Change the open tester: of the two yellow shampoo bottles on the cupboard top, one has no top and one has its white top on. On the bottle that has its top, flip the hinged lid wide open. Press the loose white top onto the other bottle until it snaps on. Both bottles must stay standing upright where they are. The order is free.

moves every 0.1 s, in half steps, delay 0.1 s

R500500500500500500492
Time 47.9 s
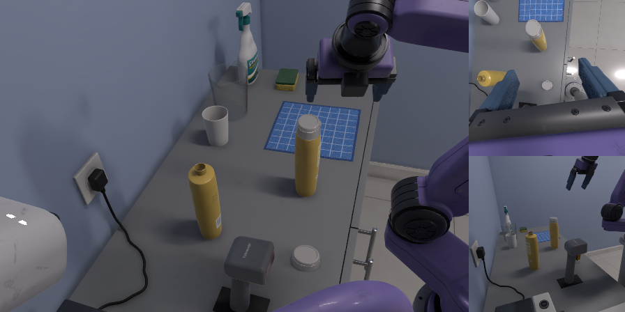C541 R537599398504584553600501491094e598567351

R498510500497508505500
R496528499494520511500
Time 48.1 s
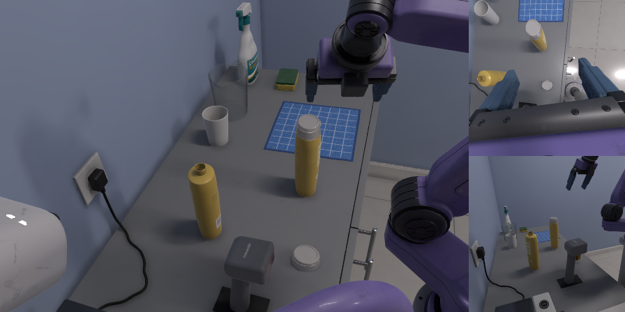C541 R536600398504585552599502489091e597566350

R492554499488540522500
R486578498481560534500
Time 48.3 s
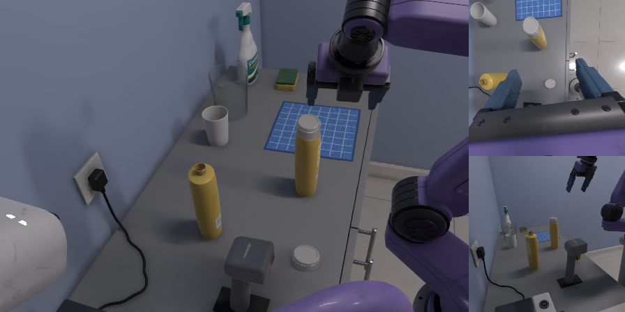C541 R536606398505588548596509474086e596566349

R483590497478572538500
R483590497476576537500
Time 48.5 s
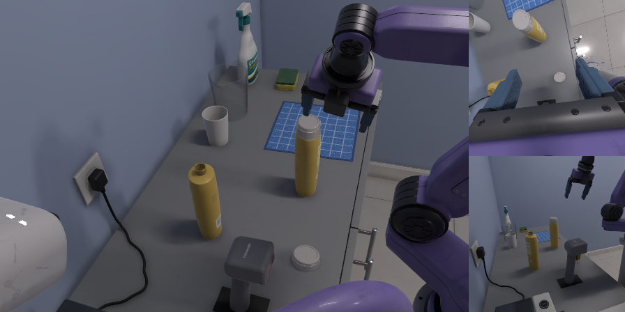C541 R533618397503593537579521442086e593564346

R483590497475578533500
R485590494475584529500
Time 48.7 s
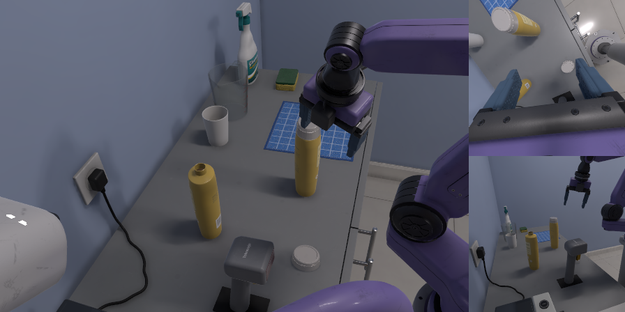C541 R531629397502596527554522419086e588562345

R485588493474588525500
R485586493473588521500
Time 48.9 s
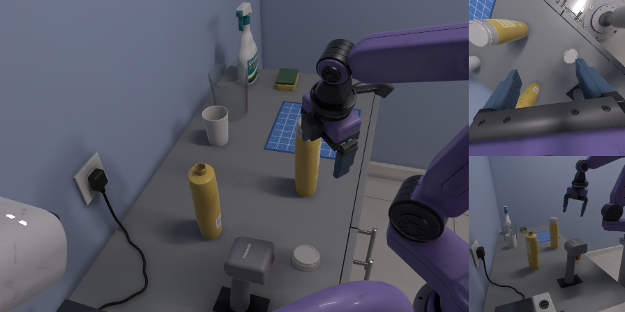C541 R530636396501598519530518406086e581560347

R486582492472588515500
R488578492471590511500
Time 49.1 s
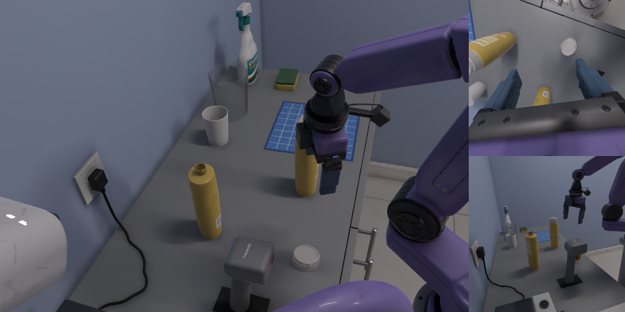C541 R529645395500600508496508400086e573558351

R488574492471590507500
R490572492470590501500
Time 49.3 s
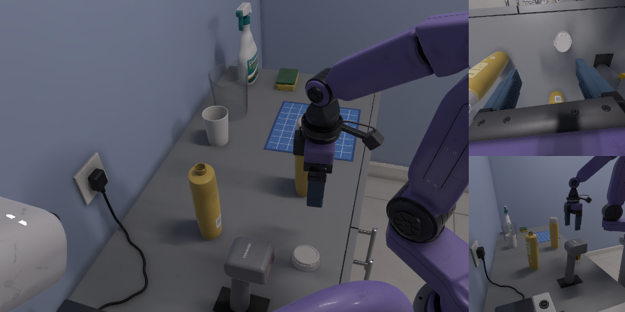C541 R527656394498600494454494411086e565556357

R490568490469588495500
R490564490468588491500
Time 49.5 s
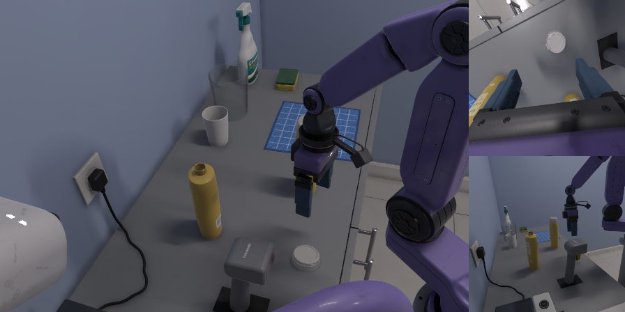C541 R526662393497599486433487427086e557556366

R492560489469586487500
R494554489471580483500
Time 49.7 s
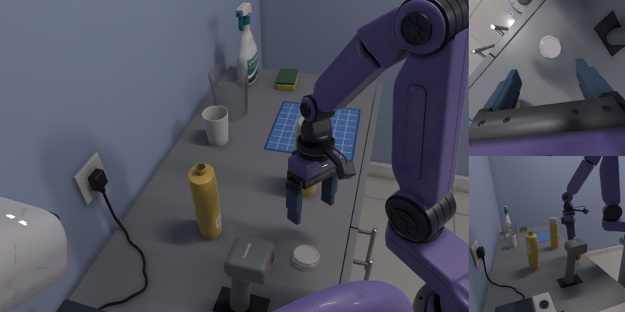C541 R525669392495597475412484455086e551558375

R494552489472576478500
R494556487472574476500
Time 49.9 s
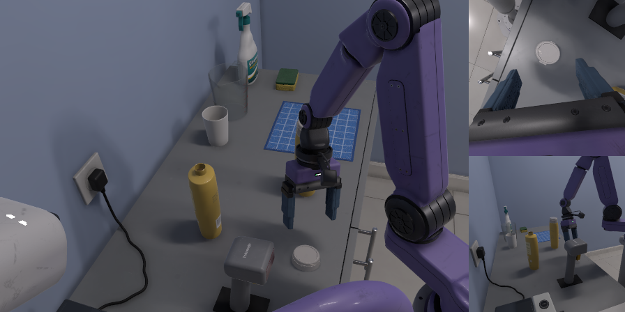C541 R525674391494594466402488484086e546562384

R496552489476560480500
R496542490483538487500
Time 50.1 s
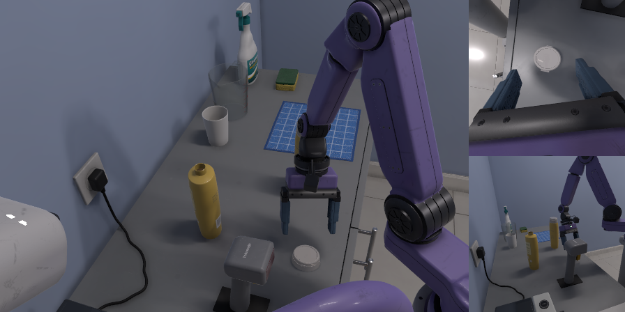C541 R524682389492590457401498513086e542566392

R497526494493520493500
hold
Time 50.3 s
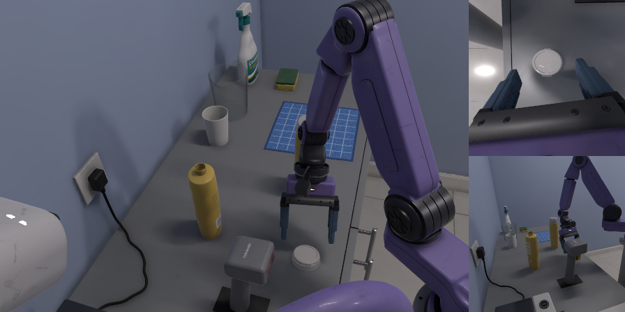C541 R524684389492589456402500518086e540569396

hold
R500502500500500500494
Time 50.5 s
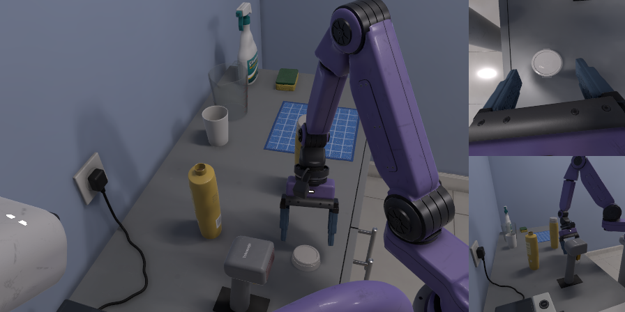C541 R524684389491589456402500518086e540569396

R499512492500510500500
R497522482500518500500
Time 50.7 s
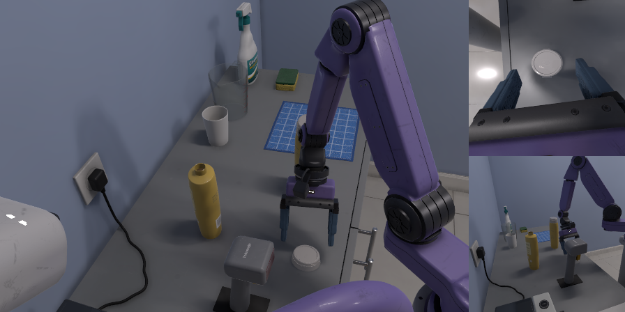C541 R523685388490589456402500522086e539570397

R496532478498516500500
R495538481498514500500
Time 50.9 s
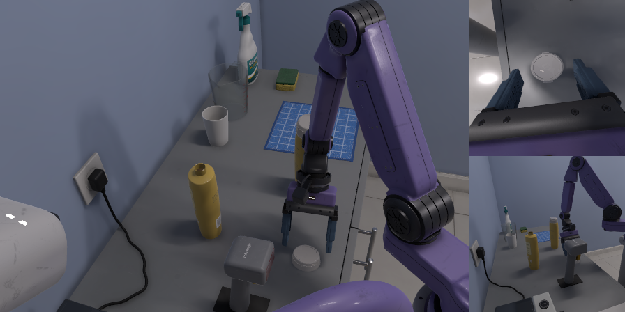C541 R523689386487589456404500528080e538572399

R495534485500508500500
R498526490
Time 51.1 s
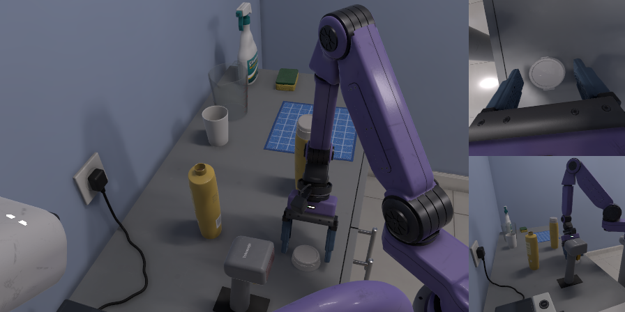C541 R522693384486589456405500532080e535575402

R499514496
hold
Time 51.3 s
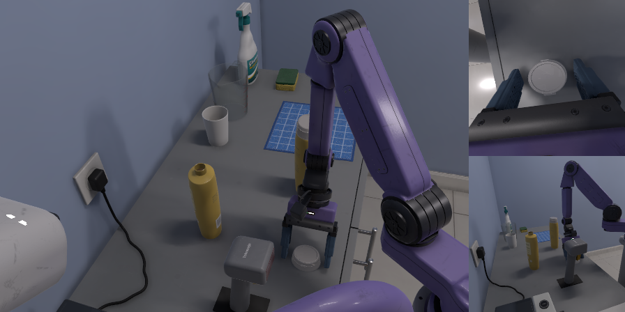C541 R522694383486589457405500531080e534576403

R500500500
R500500500500500500460
R500500500500500500460
R500500500500500500460
hold
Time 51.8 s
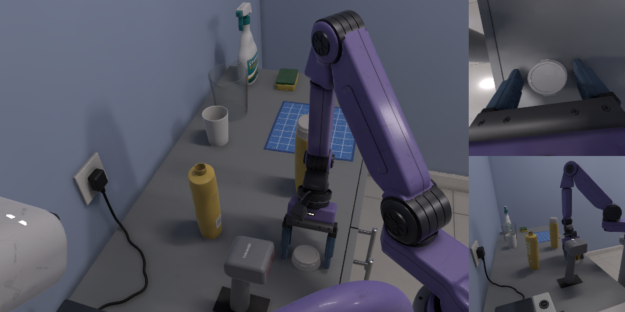C541 R522694383486589457405500531080e534577403

hold
R500500500500500500470
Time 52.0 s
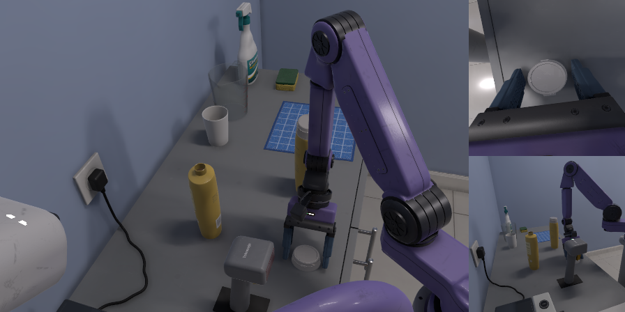C541 R522694383486589457405500531060e534577403

hold
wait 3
R500490500
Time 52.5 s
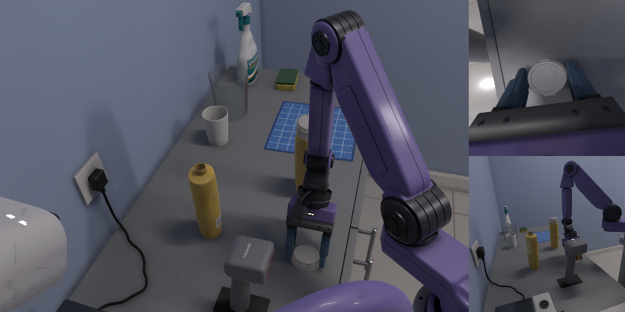C541 R522694383486589457405500531060e534577403

R496476501500504500500
R490452504500512500500
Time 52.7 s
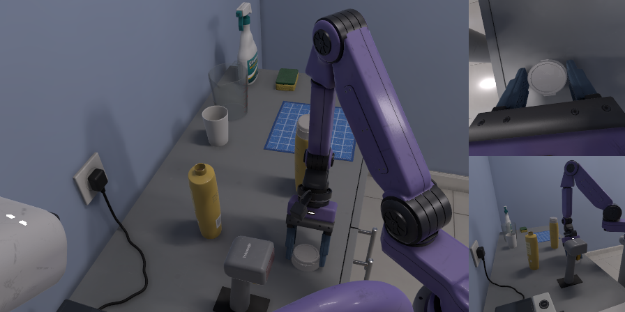C541 R522692384485589457405500533060e535574401

R483430509500520500500
R472408517500530500500
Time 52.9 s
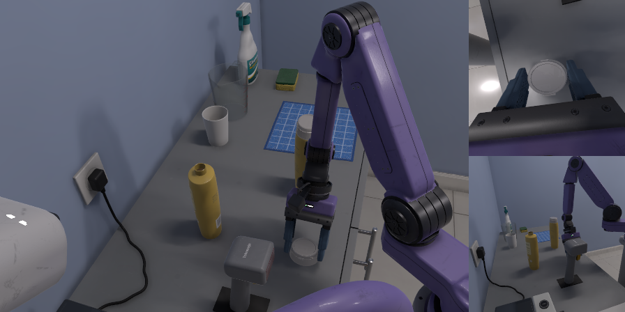C541 R520684385482589459408500540060e539568394

R463392521500538500500
R458390526500544500500
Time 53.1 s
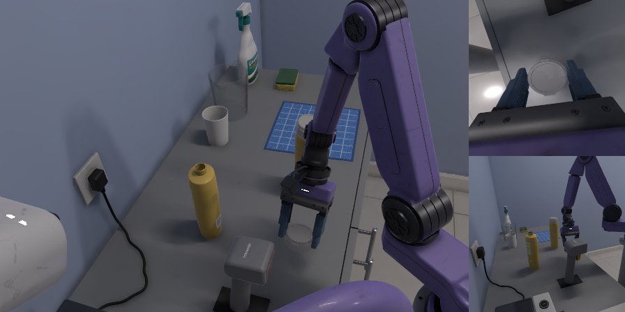C541 R516672387476589462415500552060e546561383

R452398529498546500500
R441400535498552500500
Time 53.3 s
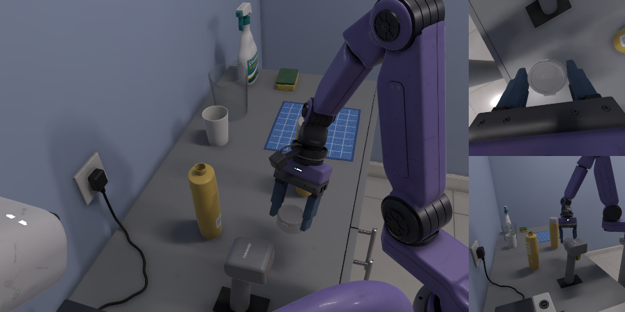C541 R512661390470589466425500566060e551558373

R432400542500558500500
R421412550500564502500
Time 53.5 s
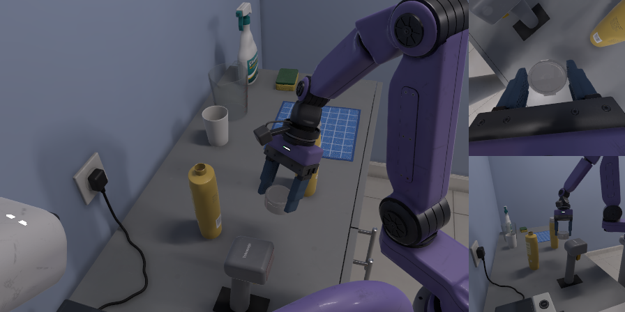C541 R502648396463590476446500584060e553557366

R414428555500566502500
R412450556500562502500
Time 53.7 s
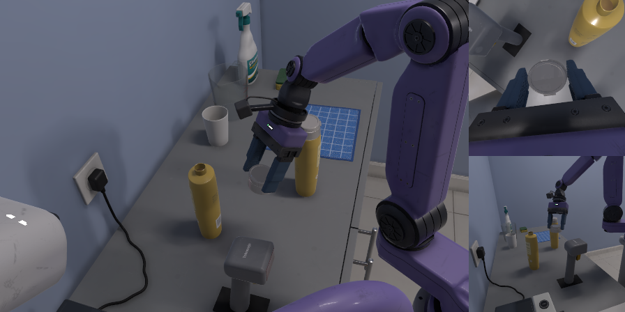C541 R493641402458589486468500595060e552556363

R420470552500556502500
R438484543500544502500
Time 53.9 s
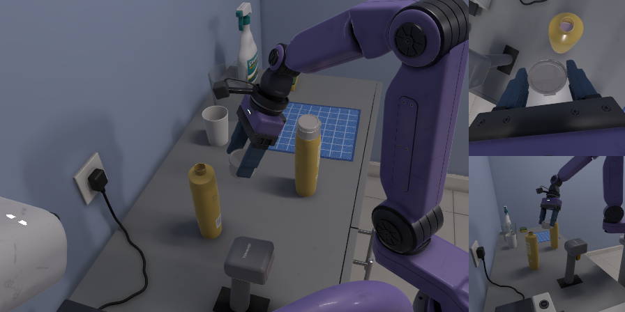C541 R486639406456589492483500599060e548557363

R456494530500530502500
R476498516500516500500
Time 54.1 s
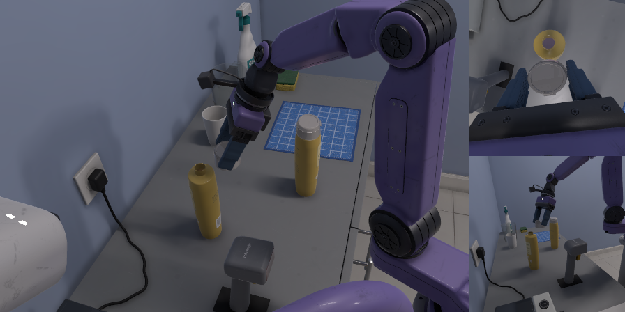C541 R481638410455589498496500600060e545557364

hold
hold
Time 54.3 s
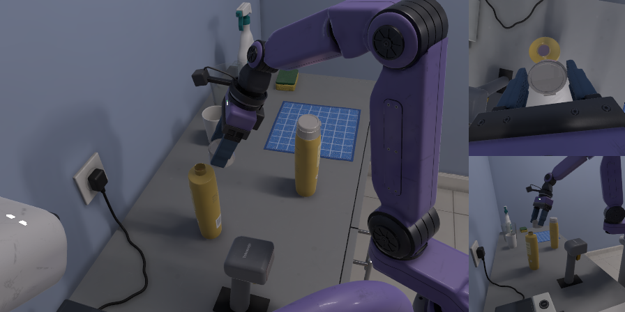C541 R480638410455589499497500600060e544557364

hold
hold
R483502497
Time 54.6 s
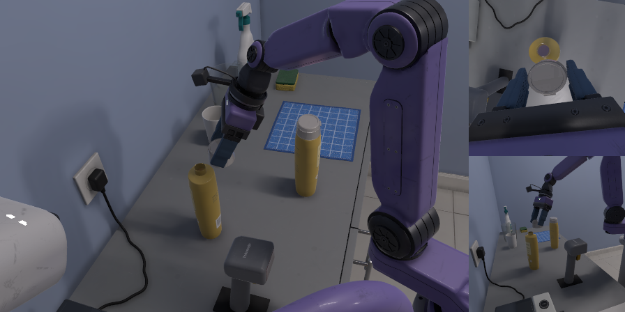C541 R480638410455589499497500600060e544557364

R465506496500498500500
R452510494
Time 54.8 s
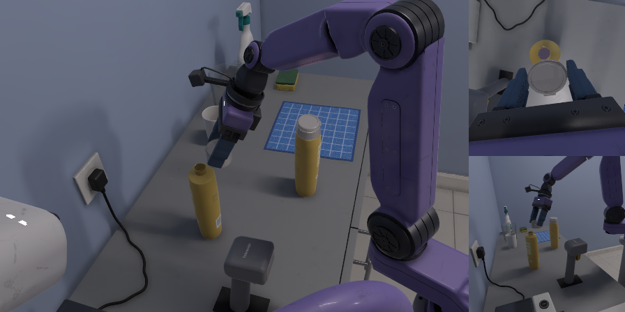C541 R475639410455589498497500600060e542558365

R448512495500498500500
R463514496
